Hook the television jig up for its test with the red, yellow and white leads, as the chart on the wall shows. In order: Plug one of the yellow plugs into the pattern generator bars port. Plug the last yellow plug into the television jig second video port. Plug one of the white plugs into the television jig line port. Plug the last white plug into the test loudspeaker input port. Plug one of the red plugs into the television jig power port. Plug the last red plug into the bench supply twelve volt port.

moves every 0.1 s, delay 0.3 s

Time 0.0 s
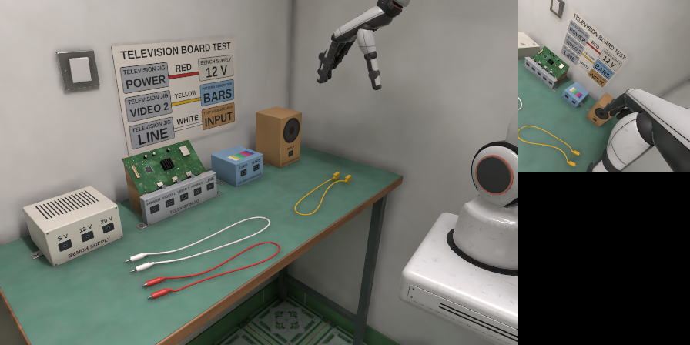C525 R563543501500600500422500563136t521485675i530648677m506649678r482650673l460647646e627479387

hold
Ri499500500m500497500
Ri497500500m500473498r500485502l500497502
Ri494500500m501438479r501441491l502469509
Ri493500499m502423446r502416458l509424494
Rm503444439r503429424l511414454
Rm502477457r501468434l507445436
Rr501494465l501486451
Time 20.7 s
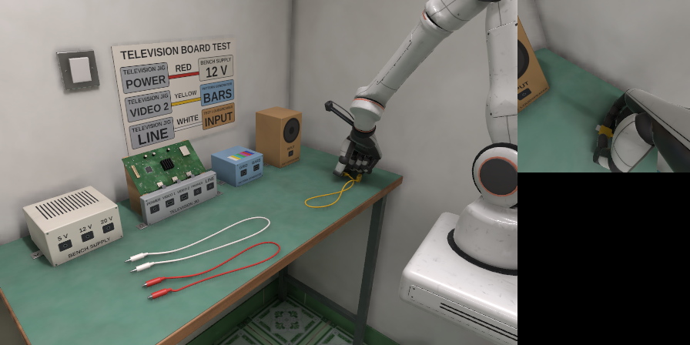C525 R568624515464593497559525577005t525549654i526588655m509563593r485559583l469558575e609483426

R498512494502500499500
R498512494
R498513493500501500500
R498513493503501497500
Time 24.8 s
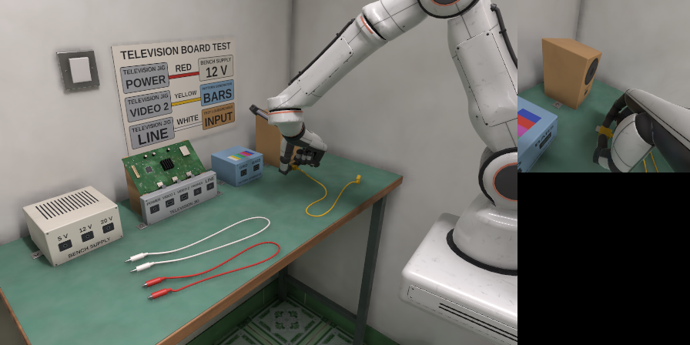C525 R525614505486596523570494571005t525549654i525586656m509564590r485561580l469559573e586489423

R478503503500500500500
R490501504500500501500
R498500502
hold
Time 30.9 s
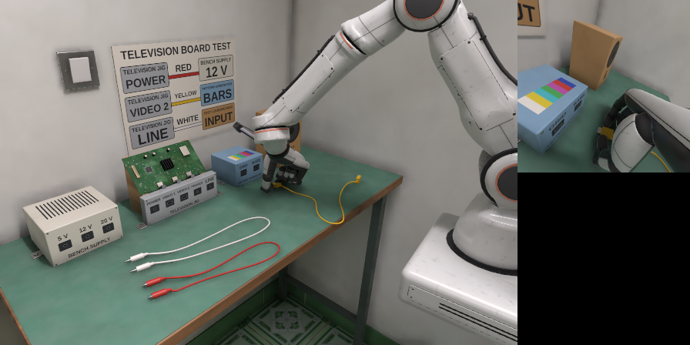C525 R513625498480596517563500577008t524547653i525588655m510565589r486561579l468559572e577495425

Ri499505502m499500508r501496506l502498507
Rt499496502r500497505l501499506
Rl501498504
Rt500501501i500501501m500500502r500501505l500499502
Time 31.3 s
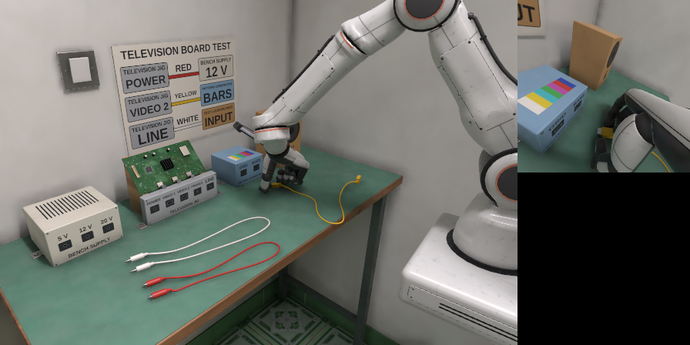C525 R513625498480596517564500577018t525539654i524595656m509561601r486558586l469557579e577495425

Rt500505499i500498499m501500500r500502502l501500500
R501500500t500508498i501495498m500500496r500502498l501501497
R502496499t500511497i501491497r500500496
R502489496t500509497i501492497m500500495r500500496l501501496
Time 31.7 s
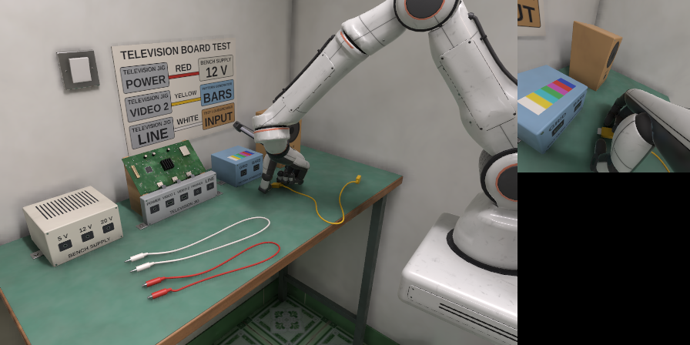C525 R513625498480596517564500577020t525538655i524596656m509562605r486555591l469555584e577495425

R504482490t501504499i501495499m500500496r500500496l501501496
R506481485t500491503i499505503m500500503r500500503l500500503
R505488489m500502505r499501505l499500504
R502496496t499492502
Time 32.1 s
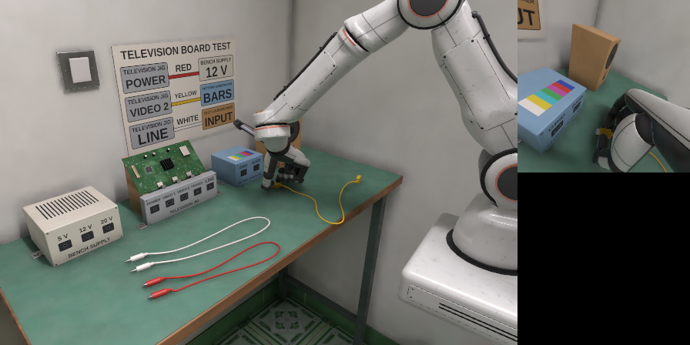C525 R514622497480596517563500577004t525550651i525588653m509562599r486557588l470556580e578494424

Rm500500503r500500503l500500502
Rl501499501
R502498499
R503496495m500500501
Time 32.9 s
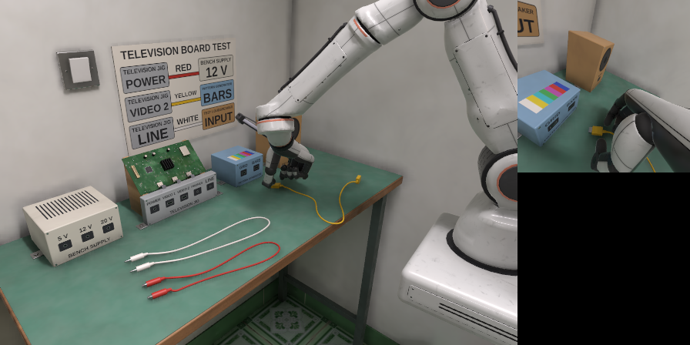C525 R516617492480597517564500577017t524540654i524593656m509562605r486557594l470556584e582490420

R501500500500500500500
hold
hold
hold
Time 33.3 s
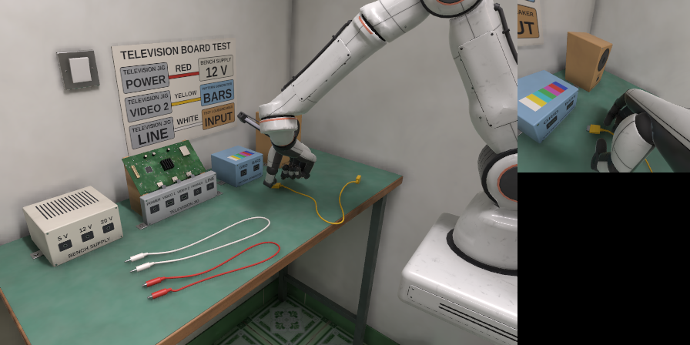C525 R516616490479596517563500578017t524540654i524593656m509562606r486557594l470556584e584489419

R501500502500497500500
R502501503500495500500
R502501505500493500500
R501501506500492500500
R502502507500491500500
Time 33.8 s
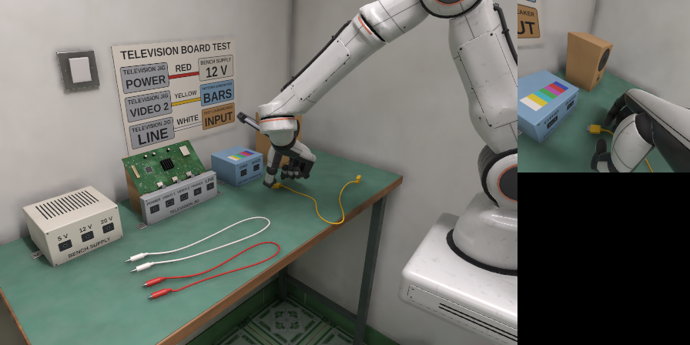C525 R516617491479596516562500579017t524540654i524593656m509562606r486557594l470556584e584489419

R502503507500490501500
R502503507500490501500
R502503506501491500500
R501505505501492500500
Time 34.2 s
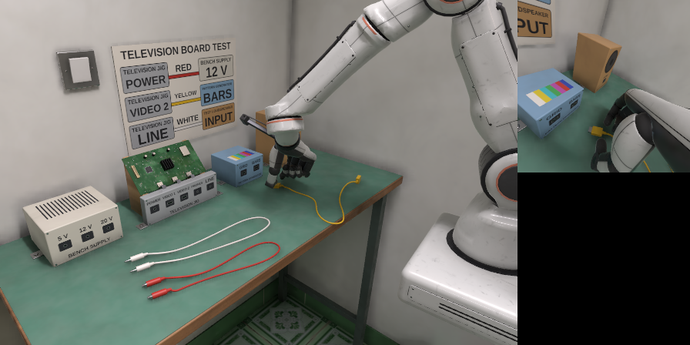C525 R516618493478597514554500584017t524540654i524593656m509562606r486557594l470556584e586488420

R501507504500494501500
R502511503500496501500
R501512501
R501510499
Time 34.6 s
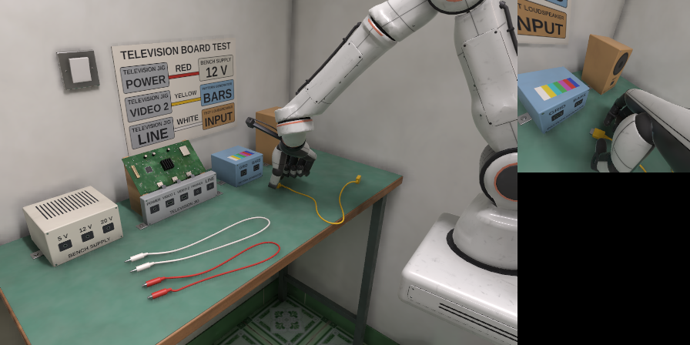C525 R516620496476596510539500592017t524540654i524594656m509562606r486557594l470556584e588488421

R501507499
hold
hold
R501502500t500500501
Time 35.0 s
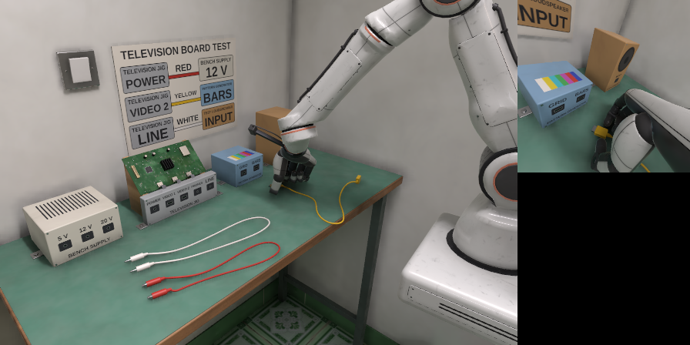C525 R516625496475596509536500593017t524540654i524593656m509562606r486557594l470556584e586489423

R501501500
hold
R501501499
hold
Ri500500501
Rt500502501i500498501
R501501500t500504500i500495500
hold
Rt500503500i501495500
Rt500502500i501495500
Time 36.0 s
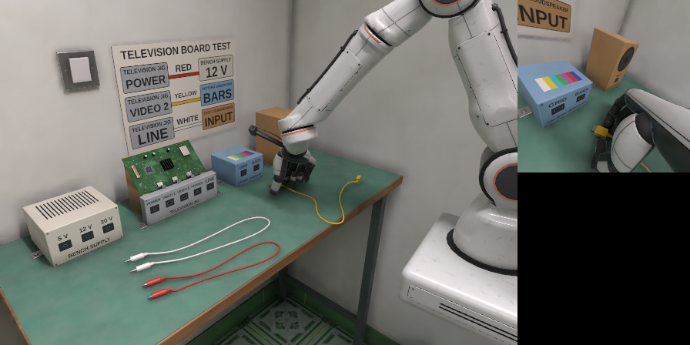C525 R516625496475596510536500593016t524540655i524593656m509562606r486557594l470556584e586489423

Rt500502500
Rt500502500i500495500
Rt500503500i500496500
Rt500499500i499500500
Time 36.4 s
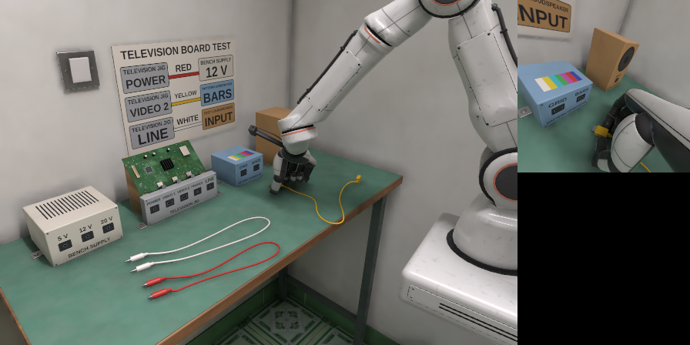C525 R516625497475596510536500593009t525544654i525588656m509562606r486557594l470556584e586489423

Rt500501499i500499499m500500499r500500499
Rt500503498i501497498m500499495r500500496l501500496
Rt500503499
Ri501496499m500500495r500500496l501501496
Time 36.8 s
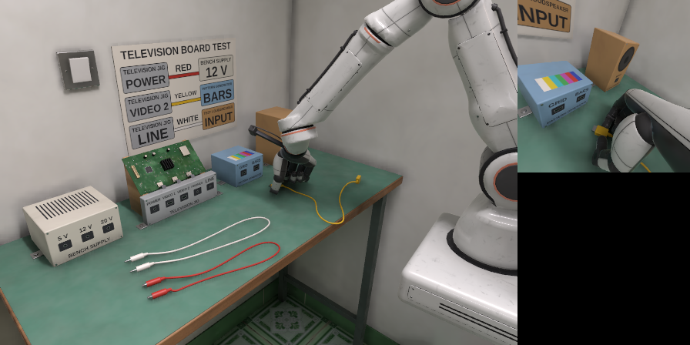C525 R516625497475596510536500593007t525545654i525585656m509562606r486557594l470556584e586489423

Rt500502500i500498500m500500495r500500496l501501496
Rt500501500r500500496l500501497
Rm500501497r499501497
Rt500502500r499502498
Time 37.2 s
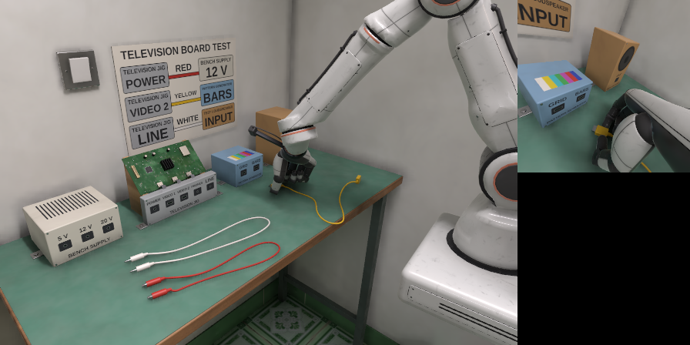C525 R516625496475596509536500593005t525546653i526584656m509562600r486557589l470556580e586489423

Rt500503500i500497499m500501498l500501499
R501498499t500504500m500501497r500501497l500501497
R501496499t500504499i500496498m500500496r500501497
R501493500m500500496r500501497l500501497
R501489500t500502499i500498499m500500498r500502498
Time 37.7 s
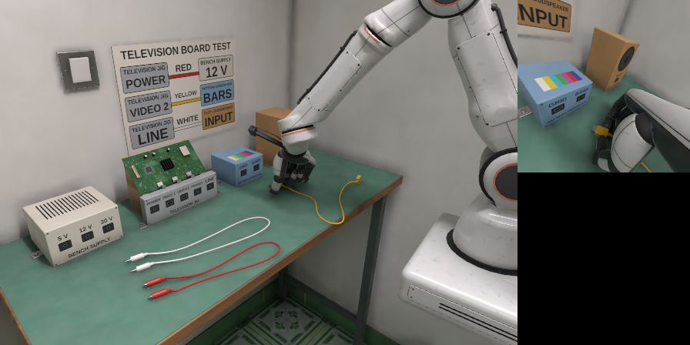C525 R516625496475596509536500593006t525546654i525584656m509563595r486558585l469558577e586489423

R501484500t500501500m500500501r500501500l501500501
R501482500m500500503r500500502l501499502
R501488500m500500504r500500503l501499503
Rr500500502
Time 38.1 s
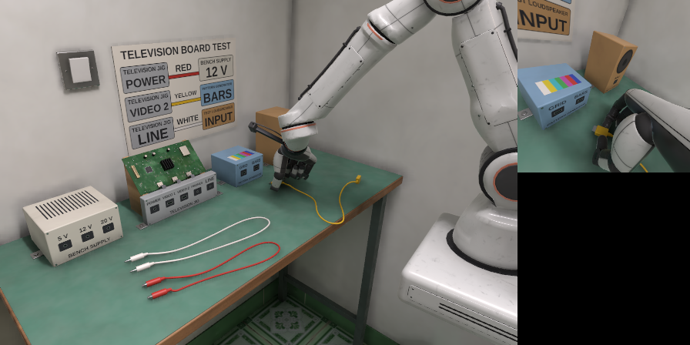C525 R516622496475596510536500593006t524546654i525584656m509563591r486559581l469559574e587488422

hold
hold
hold
R499491500501504500500
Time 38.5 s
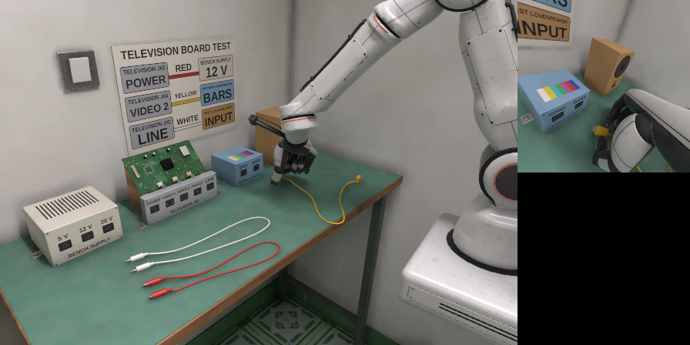C525 R516618496475596509536500593006t524546655i525584656m509563595r486559585l469558577e590487420

R497485502501508500500
R495487503501511501500m500499501r500500501
R496494504501514501500t500503498r499500500
R495499504502515501500m500500499r499500499l500500499
R494502504502516502500t501504498i501497499m500501497r500501497l500501498
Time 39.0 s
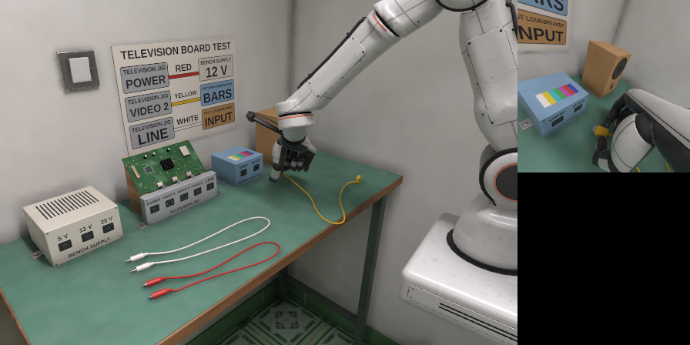C525 R516615497475596512541499591006t524546655i525584656m509563595r486559585l469558577e590487419

R494505505502515501500i501496499m500501496r500501496l500501497
R494505506502513501500t501504499i501495498m500501496
R492505507501510501500m500501497r500501497l501501498
R491504508501506500500t501505499m500501498
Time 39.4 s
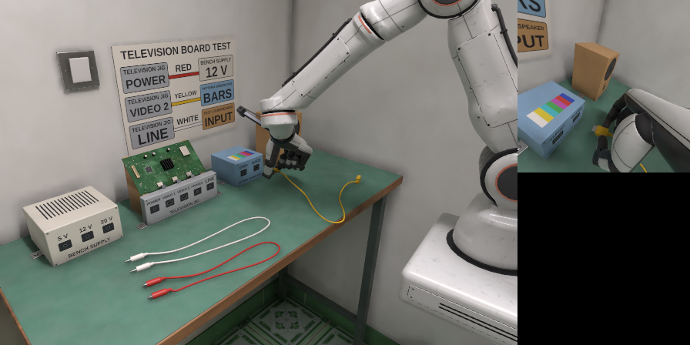C525 R513614499476595520561499579006t524546654i525584656m509563594r486559584l469558576e584490421

R495502506i501495498
hold
R501499500500500501500i500496499m500500499l500500499
Rt500503499i500497499m500499500r499500500l500499500
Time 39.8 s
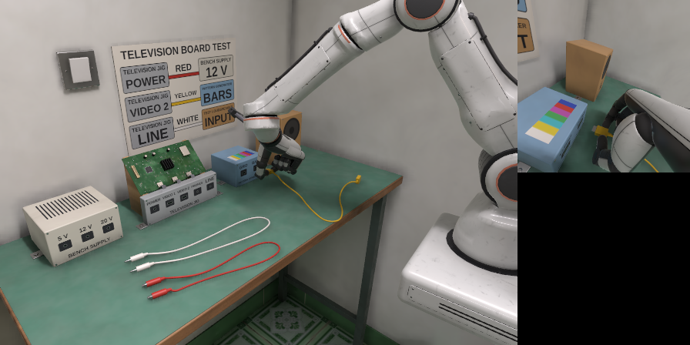C525 R510616502479595524572498569006t525546654i526583656m509564590r486560580l469559573e576495424

Rt500502499m500499503r500499502l501499502
Rm500499505r500499504l501498504
Rr500499504
Rm500499503
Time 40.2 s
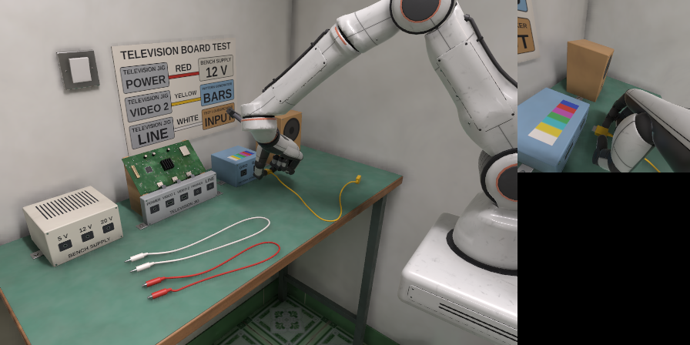C525 R509616503479595525573498569006t525547654i525584657m509564589r486561580l469559572e575496425

hold
hold
R500499501502500501500t501505499i501495498
R498499503503500501500m500501498r500501498l501501499
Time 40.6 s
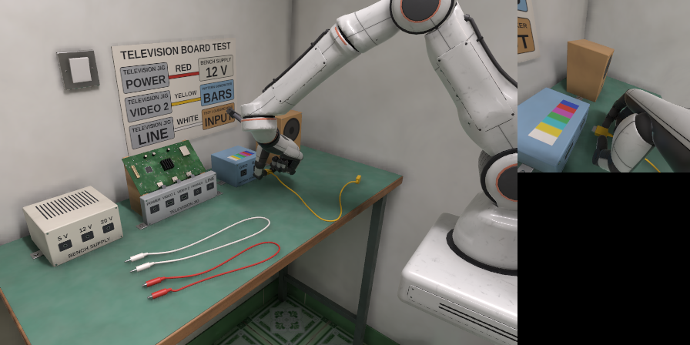C525 R509616503479595525573498569006t525546654i525584657m509562595r486559584l469557576e575496425

R497499504503500501500t501506498i501494497m500501496r500501497l500501497
R496499505504500502500r500501496
R495498506m500501497r499501497l500501498
R495499506502500501500
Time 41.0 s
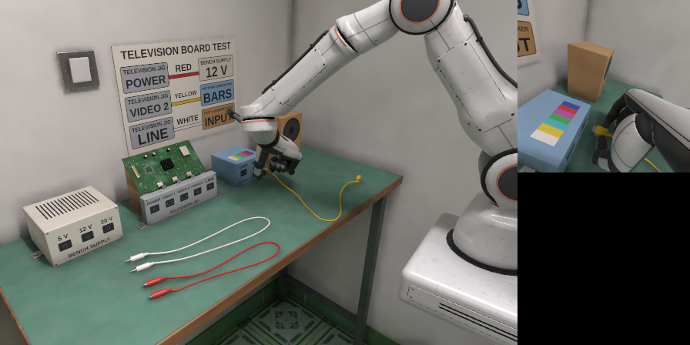C525 R508616504478594528573497569005t525547654i526583657m509563594r486560583l469558576e575496425

R495499507
R496499506
R496498505
R497499503
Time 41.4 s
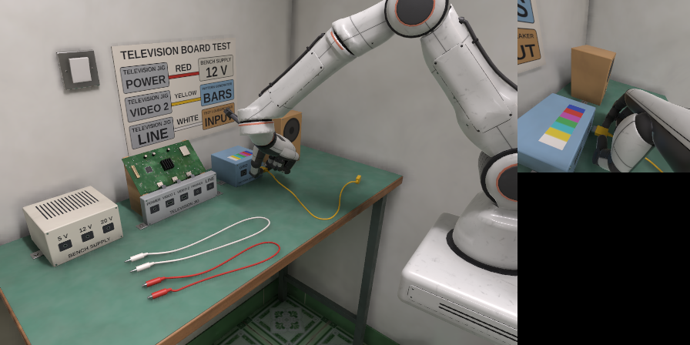C525 R505616507477592531573495568006t525547654i525583657m509564590r485561580l469559573e573497425

R498499503t501506498i501494497m500500499r500501499l500500499
Rt501507498i501492497
R499499501t502508497i502491496
Rt503510497i502490496l501500500
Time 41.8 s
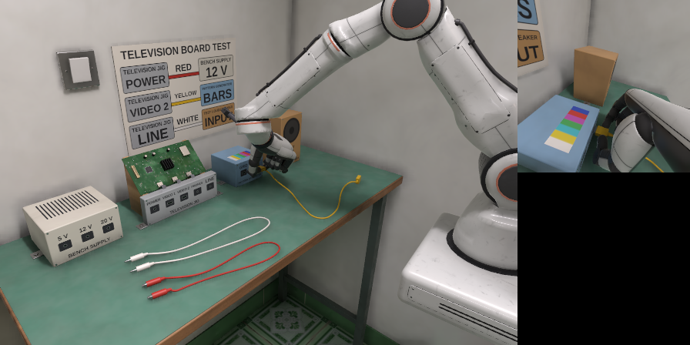C525 R504616508477592531573495568005t524547654i525583656m509564590r485561580l469559573e572498426

Rt503511496i502489495
Rt503512496i502488494
R500499500
R503499498
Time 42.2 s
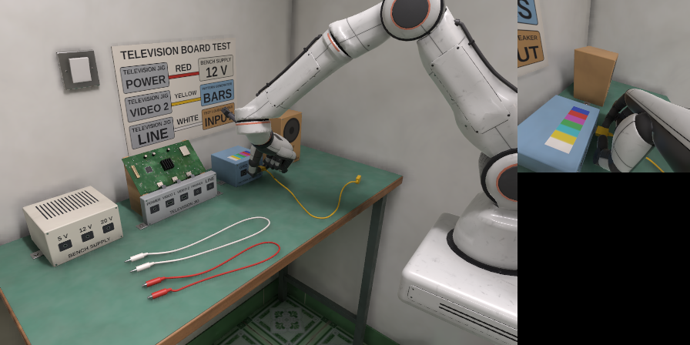C525 R504616508477592531573495568005t524548654i526583656m509564589r485561580l468559572e572499426

R505499495
R505499495t502510496i502490495
Rt501508497i502491496r500500499
R502499500t501505499i501494498m500500499
Rt501505498
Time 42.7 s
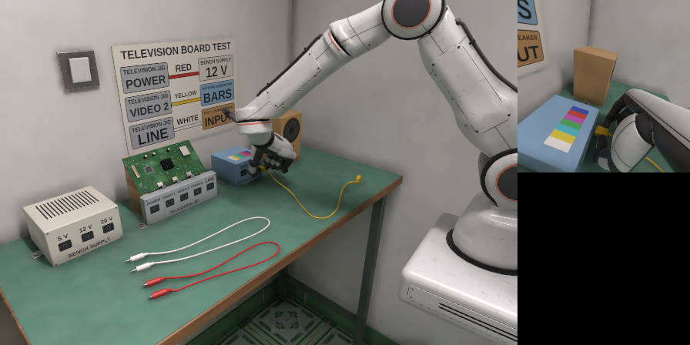C525 R504616508476592531573495568005t525548654i525583656m509564589r485561580l469559572e573498426

hold
Ri501494497
hold
hold
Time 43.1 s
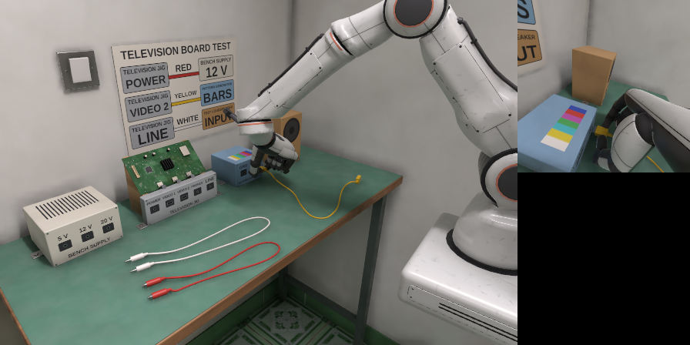C525 R505616507476592531573495568005t525547655i525583657m509564589r486561579l469559572e573498426

R510497491498498499500
R520497482497495499500
R523503479495492499500
R521513481494491499500t500507498i501493497
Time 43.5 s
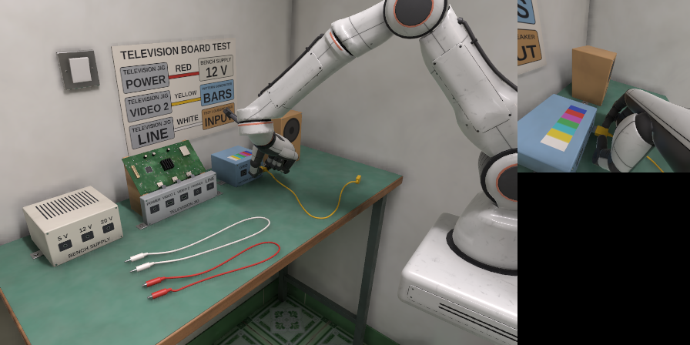C525 R505616507477592531573495569005t525547654i525583657m509564588r486561579l469559572e573498426

R514519488495494499500t501508497i502492496m500500501
R506519495497497499500t501509497i502491495
R501514499t502510496i502489494
R501507500t501506498i501493497
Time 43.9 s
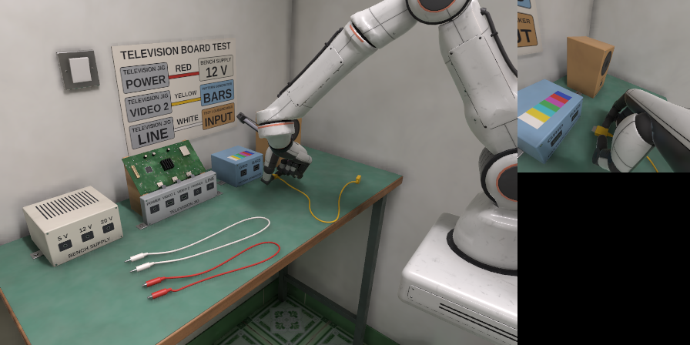C525 R514620498475594522564499577005t525547654i525583657m509564588r486561579l469559572e581492422

R501501500t501505498i501494497m500500499
hold
Ri501494497
hold
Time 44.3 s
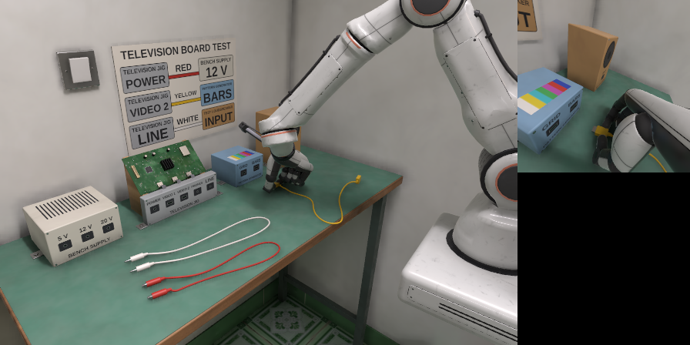C525 R515625497476595520563500578005t525547654i526583657m509564589r486561579l469559572e579493423

Rt501504499i501496498
Rt500501500i500498500
Rt500499500i500501500
Rt500499500i500501500
Rt500498500i500502500
Rt500497500i500502500
